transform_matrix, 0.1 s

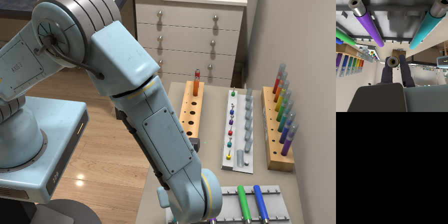R 547 -67 71, 1 64 -77, -93 -27 -24, 15. Camera 546 -500 684, -11 74 -67, 99 15 1
matrix: 0.358 -0.934 0.010 0.547 -0.718 -0.268 0.642 -0.067 -0.597 -0.237 -0.767 0.071; gripper: 0.015

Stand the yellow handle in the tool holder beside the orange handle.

matrix: 0.456 -0.889 0.039 0.544 -0.749 -0.360 0.555 -0.036 -0.480 -0.282 -0.831 0.090; gripper: 0.000
